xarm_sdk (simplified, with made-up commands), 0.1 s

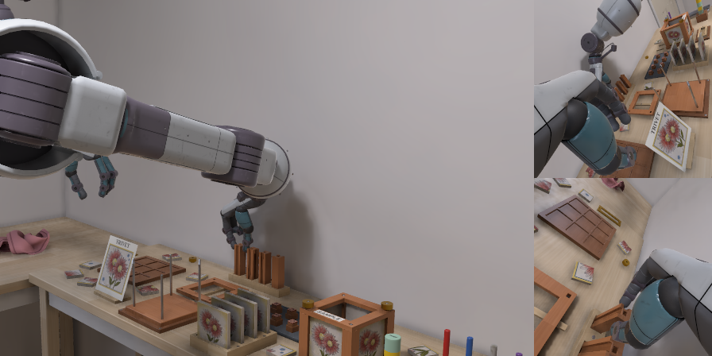R 786 279 108, 14 1 -99, -9 100 0, 14, tips 21 34 153, 23 82 155, 9 55 93. L 434 474 271, 13 -12 -98, -71 68 -17, 36, tips 22 -30 153, 34 -86 155, 9 -86 154. Base. Camera -369 -1225 652, 63 76 -18, 77 -64 2
right.set_servo_cartesian([785.8, 278.8, 108.2, -179.8, 8.2, -174.7])
right.set_gripper_position(99)
right.move_thumb(21.5, 34.0, 153.4)
right.move_index(23.2, 81.9, 154.7)
right.move_middle(8.7, 54.6, 92.8)
left.set_servo_cartesian([434.4, 473.7, 270.8, -170.0, 0.2, -133.9])
left.set_gripper_position(258)
left.move_thumb(21.5, -29.8, 152.8)
left.move_index(33.6, -86.4, 154.5)
left.move_middle(8.7, -86.2, 154.2)
base.move(0.0, 0.0, 0.0)

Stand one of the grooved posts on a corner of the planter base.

right.set_servo_cartesian([786.3, 280.9, 107.3, -180.3, 8.1, -174.3])
right.set_gripper_position(103)
right.move_thumb(21.5, 33.4, 153.7)
right.move_index(23.2, 82.1, 154.6)
right.move_middle(8.3, 54.5, 92.9)
left.set_servo_cartesian([434.6, 473.5, 271.1, -170.0, 0.2, -133.9])
left.set_gripper_position(260)
left.move_thumb(21.7, -29.9, 153.0)
left.move_index(33.6, -85.9, 154.6)
left.move_middle(8.7, -86.5, 154.3)
